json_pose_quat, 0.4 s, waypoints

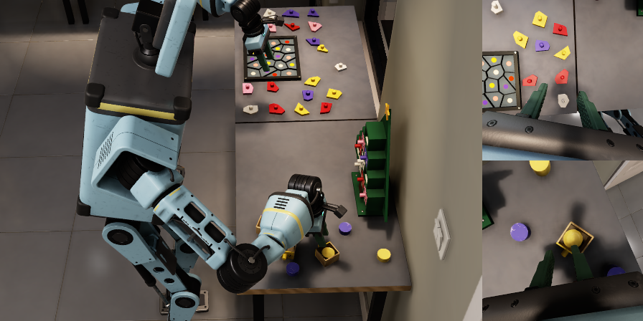R 480 -198 58, 28 -7 -96, -23 -97 0, 30. L 347 398 202, 33 -9 -94, -25 -97 0, 51. Base. Camera 283 -1342 1639, -1 67 -74, 100 -1 -3
{"right": {"position": [0.480, -0.198, 0.058], "rotation": [0.018, 0.983, -0.114, 0.144], "gripper": 0.030}, "left": {"position": [0.347, 0.398, 0.202], "rotation": [0.023, 0.977, -0.126, 0.171], "gripper": 0.051}, "base": [0.000, 0.000, 0.000]}

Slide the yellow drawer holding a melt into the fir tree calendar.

{"right": {"position": [0.470, -0.185, 0.053], "rotation": [0.073, 0.924, -0.312, 0.211]}}
